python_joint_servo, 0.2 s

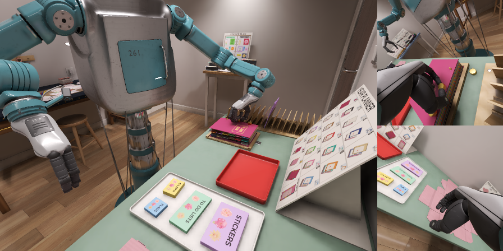R joints -16 63 9 122 46 -60 29, 396 -404 163, 0 0 -100, 100 0 0, 33, tips 15 23 124, 21 71 125, 4 71 125. L joints 39 42 -45 73 90 -87 -100, 411 279 53, 0 0 -100, 40 92 0, 4, tips 17 -32 106, 19 -60 108, 6 -44 69. Torso joints 388. Base. Camera 794 -447 427, -63 64 -44, 72 69 -2
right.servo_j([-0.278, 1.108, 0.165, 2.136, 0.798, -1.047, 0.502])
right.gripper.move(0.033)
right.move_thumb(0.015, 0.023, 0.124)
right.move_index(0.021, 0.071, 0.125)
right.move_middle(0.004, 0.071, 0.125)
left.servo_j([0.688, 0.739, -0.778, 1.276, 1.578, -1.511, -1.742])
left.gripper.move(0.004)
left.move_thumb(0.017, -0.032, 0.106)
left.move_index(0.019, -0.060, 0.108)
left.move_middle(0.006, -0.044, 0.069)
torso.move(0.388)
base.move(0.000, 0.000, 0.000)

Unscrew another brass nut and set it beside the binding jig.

right.servo_j([-0.279, 1.107, 0.166, 2.137, 0.795, -1.046, 0.502])
right.move_thumb(0.015, 0.022, 0.124)
right.move_middle(0.004, 0.072, 0.126)
left.servo_j([0.489, 0.868, -0.664, 1.501, 1.564, -1.183, -1.292])
left.gripper.move(0.000)
left.move_thumb(0.018, -0.040, 0.102)
left.move_index(0.020, -0.050, 0.103)
left.move_middle(0.006, -0.044, 0.066)
